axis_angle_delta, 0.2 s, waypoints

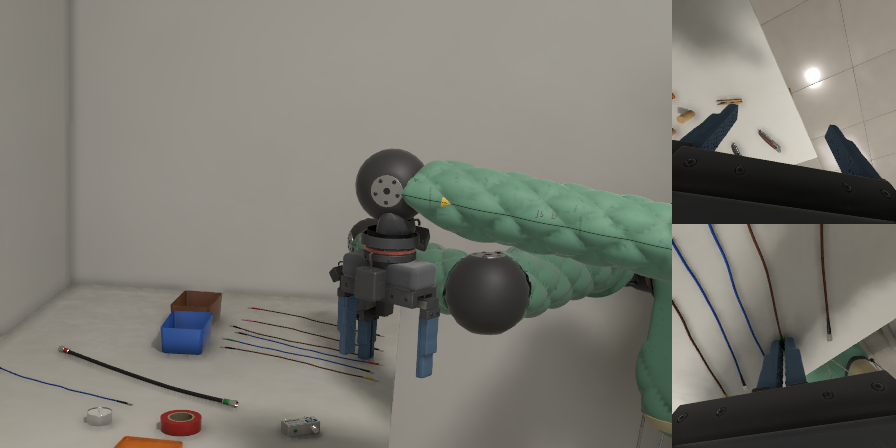R 357 -591 832, 0 0 -100, -99 -16 0, 5. L 877 -135 1045, 0 0 -100, 0 100 0, 110. Base. Camera 1904 678 1456, -74 -65 -19, -66 75 4

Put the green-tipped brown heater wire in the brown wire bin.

right position: 0.1 -0.5 1.1; gripper: 0.0
base: 0.0 0.0 0.0
